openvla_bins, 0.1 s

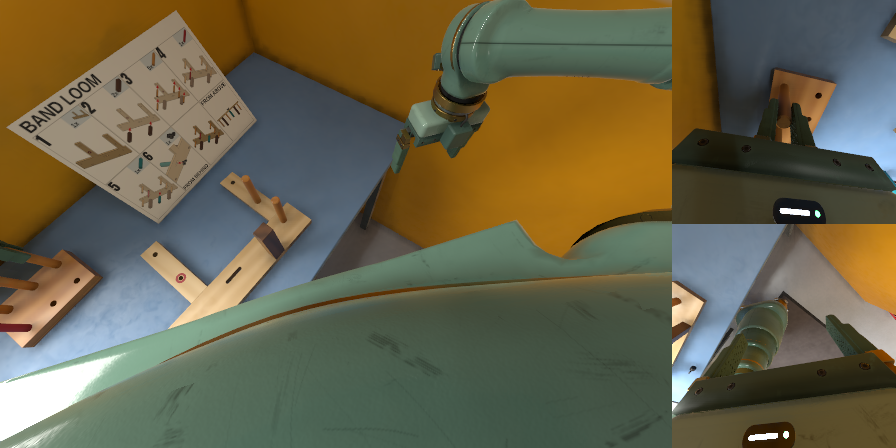R 172 -127 488, -1 40 92, 95 -28 13, 110. L -659 62 522, -3 40 92, 84 50 -19, 18. Base. Camera 628, 2 -39 -92

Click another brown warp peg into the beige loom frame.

128 128 128 128 128 128 255 128 126 124 128 128 128 0 128 128 128
